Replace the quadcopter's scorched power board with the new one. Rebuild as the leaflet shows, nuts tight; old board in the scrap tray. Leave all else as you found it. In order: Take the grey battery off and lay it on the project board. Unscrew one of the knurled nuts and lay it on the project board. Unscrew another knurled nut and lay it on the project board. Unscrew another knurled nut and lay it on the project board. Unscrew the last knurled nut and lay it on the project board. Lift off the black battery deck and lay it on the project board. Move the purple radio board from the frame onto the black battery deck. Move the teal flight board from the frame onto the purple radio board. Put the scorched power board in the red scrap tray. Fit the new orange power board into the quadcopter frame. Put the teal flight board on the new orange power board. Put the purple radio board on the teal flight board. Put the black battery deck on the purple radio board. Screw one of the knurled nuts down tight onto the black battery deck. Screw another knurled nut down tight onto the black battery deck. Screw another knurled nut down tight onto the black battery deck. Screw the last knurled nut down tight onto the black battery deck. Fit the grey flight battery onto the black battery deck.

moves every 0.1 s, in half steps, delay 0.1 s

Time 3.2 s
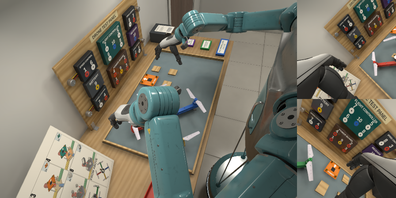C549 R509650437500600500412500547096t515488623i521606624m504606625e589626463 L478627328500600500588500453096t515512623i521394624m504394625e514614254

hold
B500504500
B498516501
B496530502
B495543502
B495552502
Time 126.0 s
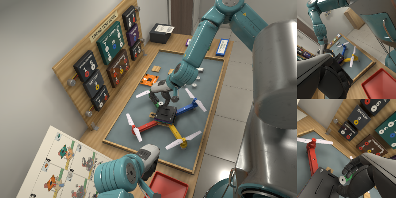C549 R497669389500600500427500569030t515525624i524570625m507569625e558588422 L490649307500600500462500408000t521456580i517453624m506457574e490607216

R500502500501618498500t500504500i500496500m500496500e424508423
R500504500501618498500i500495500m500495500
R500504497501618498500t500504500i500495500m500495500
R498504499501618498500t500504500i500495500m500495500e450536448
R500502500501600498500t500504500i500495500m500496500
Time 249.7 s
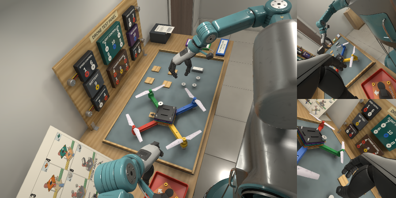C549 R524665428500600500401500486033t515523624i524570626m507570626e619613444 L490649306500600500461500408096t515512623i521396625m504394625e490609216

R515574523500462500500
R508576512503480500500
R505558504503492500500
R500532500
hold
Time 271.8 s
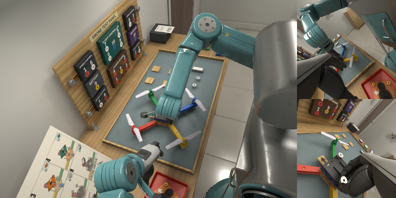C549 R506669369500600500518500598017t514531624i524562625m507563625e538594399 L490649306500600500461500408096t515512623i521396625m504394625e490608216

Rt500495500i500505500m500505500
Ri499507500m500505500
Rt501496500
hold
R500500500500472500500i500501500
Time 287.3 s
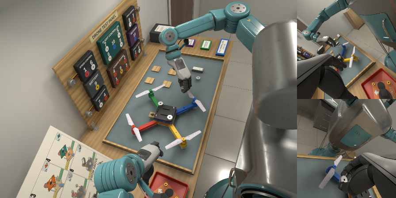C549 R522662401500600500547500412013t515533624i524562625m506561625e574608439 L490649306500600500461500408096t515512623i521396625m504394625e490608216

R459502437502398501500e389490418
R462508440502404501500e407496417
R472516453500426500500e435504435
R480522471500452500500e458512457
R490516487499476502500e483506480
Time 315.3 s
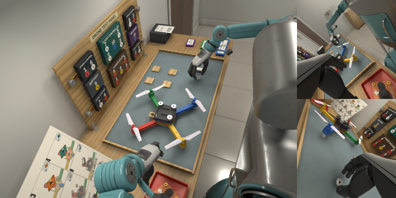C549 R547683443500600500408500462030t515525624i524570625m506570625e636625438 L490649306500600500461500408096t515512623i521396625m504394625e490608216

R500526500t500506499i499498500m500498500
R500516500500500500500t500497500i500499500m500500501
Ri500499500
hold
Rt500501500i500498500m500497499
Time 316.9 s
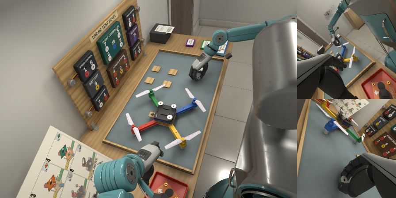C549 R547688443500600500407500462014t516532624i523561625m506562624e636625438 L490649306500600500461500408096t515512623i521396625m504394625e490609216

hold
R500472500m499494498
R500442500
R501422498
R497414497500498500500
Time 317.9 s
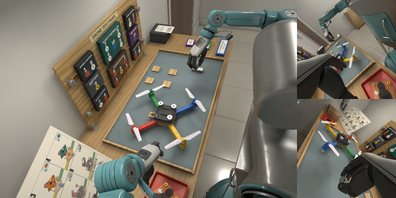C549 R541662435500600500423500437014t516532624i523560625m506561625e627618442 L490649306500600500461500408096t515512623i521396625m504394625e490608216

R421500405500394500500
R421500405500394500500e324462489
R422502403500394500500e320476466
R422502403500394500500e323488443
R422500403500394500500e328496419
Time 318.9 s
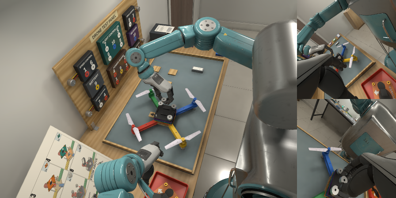C549 R497662382501600500592499461014t516532624i523560625m506561625e536609405 L490649306500600500461500408096t515512623i521396625m504394625e490608216

R468522460502456501500e465514421
R484518484502480501500e485506462
R494506495500494503500
hold
hold
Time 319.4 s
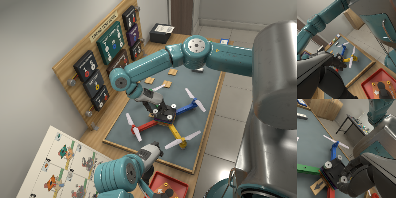C549 R491666374500600500599500488014t515532624i524560625m506561625e531611394 L490649306500600500461500408096t515512623i521396625m504394625e490609216

R500506503
R502514501
R502516501e499516504
R502512501e499516504
R502512501e497512503
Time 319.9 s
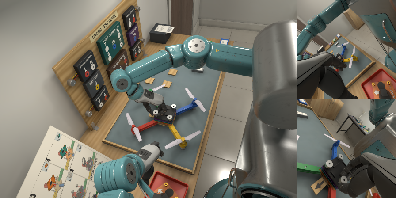C549 R491668375500600500599500488014t515532624i524560625m506561625e532613395 L490649306500600500461500408096t515512623i521396625m504394625e490608216

R500512500500508500500e501512506
R499508502500548500500e510518529
R500502503502594501500
R500502503500616500500
R500502503499620502500
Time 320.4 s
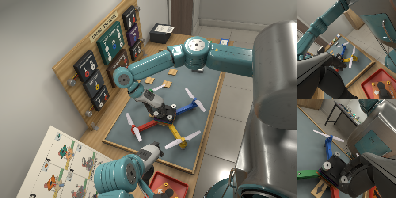C549 R492670375499600501584501445013t514532623i524560625m506561625e536617407 L490649306500600500461500408096t515512623i521396625m504394625e490609216

R500502503499620502500e569494602
R502502501499622502500
R502502501499622502500e586474585
R500502503497618500500t503509498
R500500500497604500500
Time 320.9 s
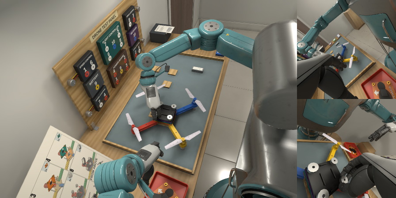C549 R492670375500600502488502401013t514533623i524560625m506561625e557612430 L490649306500600500461500408096t515512623i521396625m504394625e490609216

R500500500499592502500e547440521
R500502500499582502500
R500500500499570502500
R500500500497558500500e503424471
R501502498498554499500e497440472
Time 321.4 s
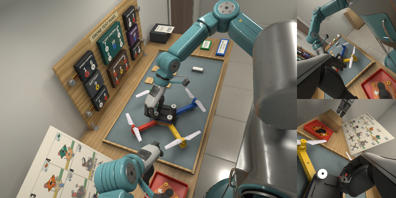C549 R492670375500600501422500437013t515532624i524560625m506561625e564594430 L490649306500600500461500408096t515512623i521396625m504394625e490609216

R501502498500554500500e496478486
R501502498500564500500e493518505
R500502500500578500500e483550511 Le498502499
R498502499499586502500
R498502499499600502500t504509497i498494498
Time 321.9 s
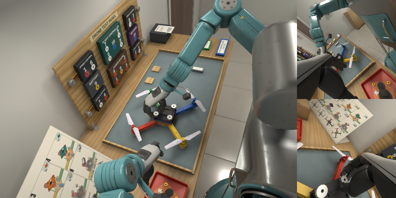C549 R492670374500600501400500492013t514533624i524560625m506561625e560597428 L490649306500600500461500408096t515512623i521396625m504394625e490609216

R498502499500614500500
R497502500500620500500
R497500500500620500500e426504414
R498500499500620500500
R498500499501622498500t503512497i499496499e444510417
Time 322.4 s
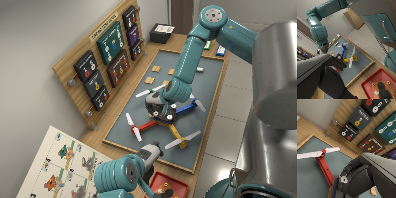C549 R492670375499600500434500575013t515531624i524559625m506560624e545598414 L490649306500600500461500408096t515512623i521396625m504394625e490609216

R500502500501622498500
R500500500501616498500t502509498i499497499m500497499e463518432
R501500498498580499500t500503499i500498499m500499499
R501500498500532500500t500499500i500500499m500501500e491518489
R503496500500468500500t500498500i500501500
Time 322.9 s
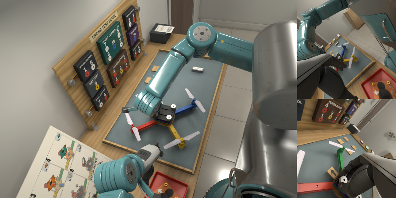C549 R491670374500600500530500595014t515531624i524560625m506561625e534603397 L490649306500600500461500408096t515512623i521396625m504394625e490609216

R503494500500412500500t500498500m500501500
R504494498500386500500t500498500i500502500m500502500
R503496500501380498500t500495500i500505500m500506500
R500498500501380498500t500496500i499506499m500506500e556480576
R501500498498380499500i499506500m501505501
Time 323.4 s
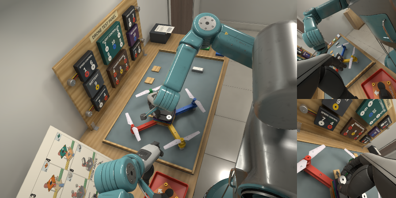C549 R492669375500600501447499585023t516527624i524565625m506565625e545597413 L490649306500600500461500408096t515512623i521396625m504394625e490609216

R503500500498380499500i500503500e576502587
R503502503500382500500m501502501
R500500503500394500500t500499501m500501500e568510562
R500500503498406499500
R497500503498414499500
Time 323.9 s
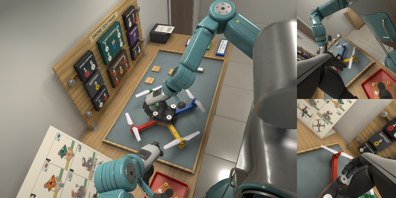C549 R492669374500600501400500496030t515525624i524569625m506569625e562599430 L490649306500600500461500408096t515512623i521396625m504394625e490609216

R499500504498422499500
R497500503500430500500
R497500500499432502500e500546513
R497500500500426500500e491580514
R499500502500416500500e479602503
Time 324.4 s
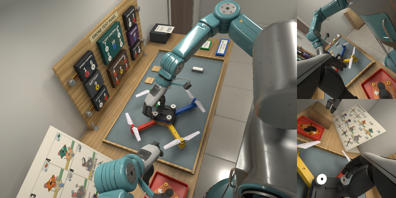C549 R492669375500600500422500438030t515524625i524569625m506569625e565604434 L490649306500600500461500408096t515512623i521396625m504394625e490608216

R499500502500410500500e463594485
R499502502500398500500
R499502502503386500500
R498500499502380501500
R500500497502378501500t500504500i500499501m500498500e415488408
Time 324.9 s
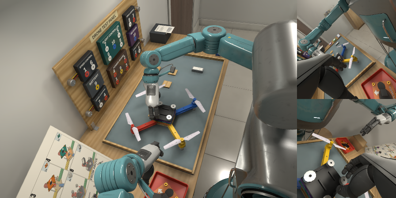C549 R492669375500600500510500401030t515524625i524569625m506569625e548625423 L490649306500600500461500408096t515512623i521396625m504394625e490609216

R498502499503378500500t500506500i500493501m500495500
R498502499503378500500t500506500i500496500m500495500e429474394
R498504499503380500500t500506500i500493500m500495500e446464400
R497500500504384501500t499502499i500498499m500500499e459452411
R498498499504424501500t500505498i500497499m500499499e481460445
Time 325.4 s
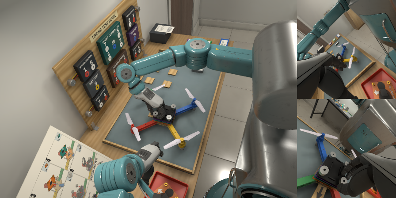C549 R492670375500600498590499456020t516529625i524564626m506564625e534620402 L490649306500600500461500408096t515512623i521396625m504394625e490609216

R500498503504470501500t500509497i499495499m500498499
R499500504t501510497i499494499m500496499
hold
R499500502502506501500t502510497i499494498m500497499
R499500502502546501500
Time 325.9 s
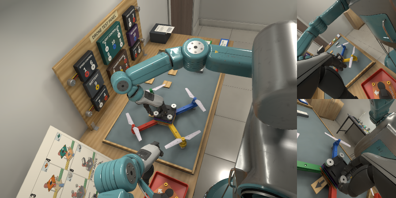C549 R491669375500600500599500489015t515532624i524562626m506562624e531615395 L490649306500600500461500408096t515512623i521396625m504394625e490609216

R500500503499590502500m500497499
R500500503499614502500t502510498i499493498
R502500501500620500500
R502500501500620500500t503510497m500496499
R502500501499620502500e580490598
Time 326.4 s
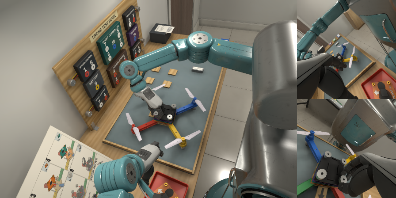C549 R491670375500600502554501416015t514532624i524561625m506561624e543617417 L490649306500600500461500408096t515512623i521396625m504394625e490609216

R502500501499620502500
R503500500499618502500e583466569
R503500500497606503500
R504500498497592503500e553442526
R503500497497582500500t504511497
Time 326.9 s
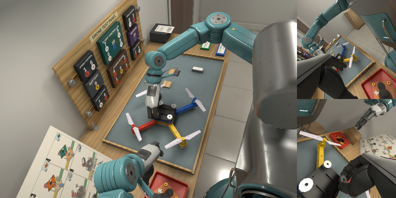C549 R492670375500600501454501411014t514532624i524561625m506561624e562607433 L490649306500600500461500408096t515512623i521396625m504394625e490608216

R503498497499572502500
R503498497499562502500
R503500497500558500500e503448481
R503500497500558500500e498486493
R503500497500568500500e491526505 Le500498500
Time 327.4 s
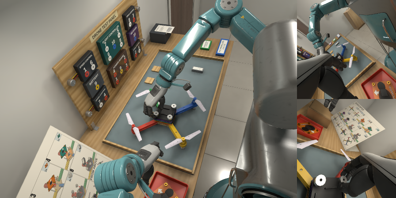C549 R492670375500600500413500450014t515532624i524561625m506561624e564594430 L490649306500600500461500408096t515512623i521396625m504394625e490608216

R500500497502582501500e476536498
R500500497502592501500
R498500496502604501500e440490450
R497500497502614501500
R497500497502618501500t504510497m499496498e425492419
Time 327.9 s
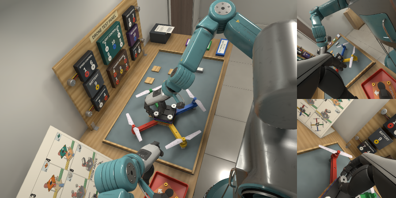C549 R492670375501600500407501536014t515532624i524561625m506561624e552597421 L490649306500600500461500408096t515512623i521396625m504394625e490608216

R497500497502620501500
R497500497502620501500e434514414
R498500499503620500500
R498500499503620500500e455520426
R498498499501606498500t502507498i499496499m500498499e467512436
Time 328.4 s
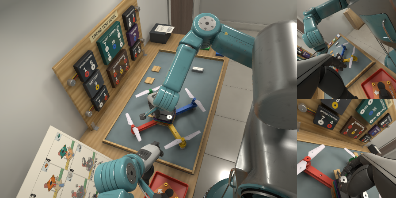C549 R492670374499600499480500598014t517532624i524561625m505560624e539600405 L490649306500600500461500408096t515512623i521396625m504394625e490608216

R498498499501566498500t500502500i500499500m500499500
R500498500500514500500t500499500i500501500m500501500e494512495
R503496500500450500500t500498500i500501500m500502500
R502496501500402500500t500498500i500502500m500503500
R501494498502382501500t499498500i500502500m500503500
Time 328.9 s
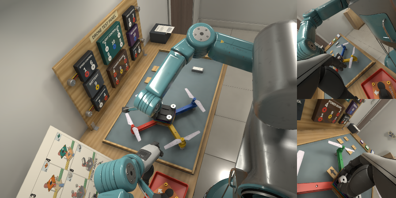C549 R492669374500600500505500600018t517530624i524563626m505562624e537600402 L490649306500600500461500408096t515512623i521396625m504394625e490608216

R503496500500380500500t499495500i500506500m500505501
R502500501500382500500i499507499m501505501e560482578
R502500501500382500500t499496500i500505500
R502500501501380498500i500502500m501503500e576504584
R502500501500384497500
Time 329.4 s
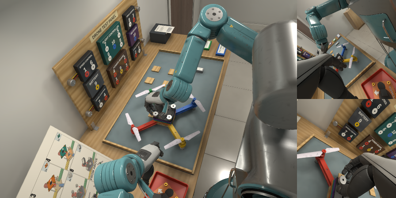C549 R492669374500600501413499549029t516525624i524570625m506568625e553597423 L490649306500600500461500408096t515512623i521396625m504394625e490608216

R500500503498396499500i500499500m500501500e566508558
R500502503498408499500
R499500502498418499500
R497500503500426500500
R497500503499430502500
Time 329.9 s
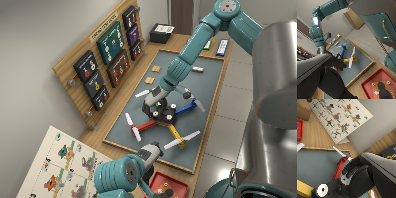C549 R492669375501600501407501462030t516524624i524569625m506569625e565600432 L490649306500600500461500408096t515512623i521396625m504394625e490608216

R497500500499430502500e502558517
R497500500500424500500e488594514
R499502502501418498500e474606499
R500502503501410498500
R500500500500396500500
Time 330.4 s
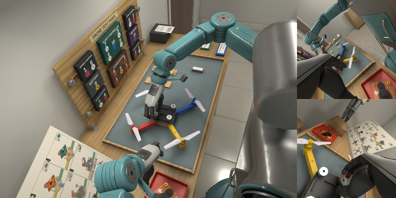C549 R492669375500600501454501411030t516524624i524569625m506569625e560620433 L490649306500600500461500408096t515512623i521396625m504394625e490608216

R498500499500384500500
R498502499500380500500
R498502499502380501500t500503500i500496500m500497500e415492408
R498502499502380501500t500504500i500495500m500496500
R497502497504380501500i500495500m500496500e434474395
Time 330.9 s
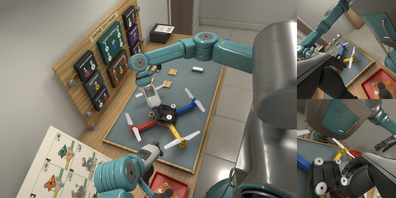C549 R492669375500600499555499417027t516525624i524567626m506568625e539623412 L490649306500600500461500408096t515512623i521396625m504394625e490608216

R498504499504378501500t499504500i500495500m500496500e448462400
R497500500504392501500t499504500i500495500m500496500e467452418
R499498502504434501500m500496500
R499500504504488501500t500502499i500499499m500500499
R500502503502552501500t501506498i499498499m500499499
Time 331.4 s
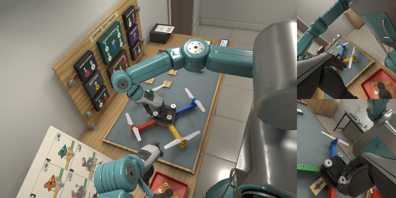C549 R491669374500600500599500485018t515529625i524561626m506562625e532616396 L490649306500600500461500408096t515512623i521396625m504394625e490608216

R500500503502598501500t502510497i499497498m500498498
R500500503500616500500i499496499m500497499
R500498503500620500500t502509498i499496499e563500602
R502498501500622500500
R502500501499622502500t502509498i499494498m500496499e581486596
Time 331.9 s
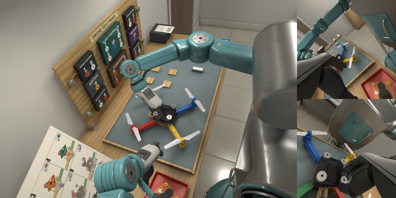C549 R491670375500600501549501413015t515532623i523561625m506562624e544617419 L490649306500600500461500408096t515512623i521396625m504394625e490608216

R502498501499620502500m500495499
R502498501499616502500e580462564
R503498500497602503500
R503498500497588503500e547440521
R503500500499580502500
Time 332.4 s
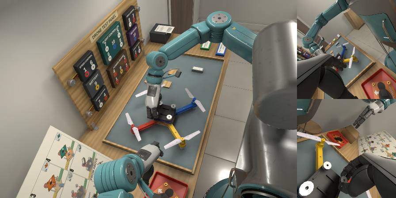C549 R492670375500600501457501410014t515532624i524561625m507562625e560610432 L490649306500600500461500408096t515512623i521396625m504394625e490608216

R503498500499570502500
R503498500499560502500
R503500500500558500500e501450480
R504500498501562498500e494492492
R501500498500572500500e488530505 Le500498500
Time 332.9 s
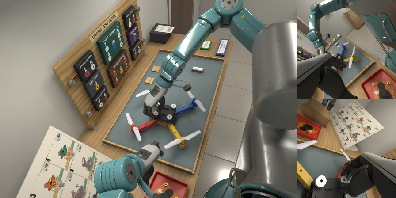C549 R492670375500600501409501458014t514532624i524561625m507562625e564593429 L490649306500600500461500408096t515512623i521396625m504394625e490608216

R498498499500584503500m499495498
R498498499502596501500
R498498499502608501500
R498500499500616503500e428492430
R498500499500618503500
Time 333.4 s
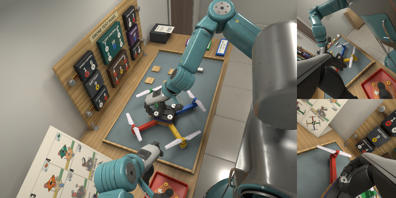C549 R492670375501600500405501532014t515532624i524560625m506561624e555597424 L490649306500600500461500408096t515512623i521396625m504394625e490608216

R497498497500620500500e431504414
R497500497500620500500t502510498i499494499m500495498
R497500497500620500500e449520424
R498500499500620500500
R500498497501596498500t501505499i500497499m500497499e473518448
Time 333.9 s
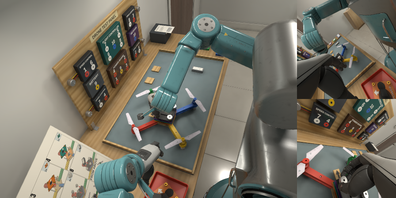C549 R492670375499600500487500599013t515532624i524560625m506561624e538599403 L490649306500600500461500408096t515512623i521396625m504394625e490608216

R500498497501554498500t500500499i500500499m500499500
R498498499500522500500t500499500i500501500m500501500
Rt500498500i499502500m500502500
Rt500498500i499502500m500502500
Rt500497500i500503500m500503500
